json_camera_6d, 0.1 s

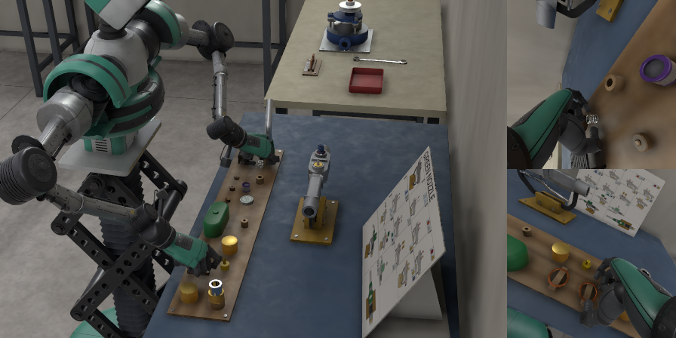R -136 245 1779, 9 69 72, 98 7 -19, 28, tips 16 17 106, 16 76 107, 6 44 74, -10 40 66, -21 39 60. L 24 -14 2214, 8 47 88, -100 0 9, 18, tips 17 -24 106, 17 -70 108, 6 -44 74, -10 -41 66, -22 -39 59. Base. Camera 1969, -3 -85 -53
{"right": {"position": [-0.136, 0.245, 1.779], "rotation": [0.181, -0.722, 0.668, 0.979, 0.067, -0.193], "gripper": 0.028, "thumb": [0.016, 0.017, 0.106], "index": [0.016, 0.076, 0.107], "middle": [0.006, 0.044, 0.074], "ring": [-0.010, 0.040, 0.066], "little": [-0.021, 0.039, 0.060]}, "left": {"position": [0.024, -0.014, 2.214], "rotation": [-0.041, 0.883, -0.467, -0.996, 0.003, 0.093], "gripper": 0.018, "thumb": [0.017, -0.024, 0.106], "index": [0.017, -0.070, 0.108], "middle": [0.006, -0.044, 0.074], "ring": [-0.010, -0.041, 0.066], "little": [-0.022, -0.039, 0.059]}, "base": [0.000, 0.000, 0.000]}

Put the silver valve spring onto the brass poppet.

{"right": {"position": [-0.136, 0.245, 1.779], "rotation": [0.181, -0.722, 0.668, 0.979, 0.067, -0.193], "gripper": 0.028, "thumb": [0.016, 0.017, 0.106], "index": [0.016, 0.077, 0.107], "middle": [0.007, 0.043, 0.074], "ring": [-0.010, 0.040, 0.066], "little": [-0.021, 0.039, 0.060]}, "left": {"position": [0.024, -0.014, 2.214], "rotation": [-0.041, 0.883, -0.467, -0.996, 0.003, 0.093], "gripper": 0.012, "thumb": [0.017, -0.029, 0.106], "index": [0.017, -0.065, 0.108], "middle": [0.006, -0.043, 0.074], "ring": [-0.010, -0.041, 0.066], "little": [-0.021, -0.039, 0.059]}, "base": [0.000, 0.000, 0.000]}
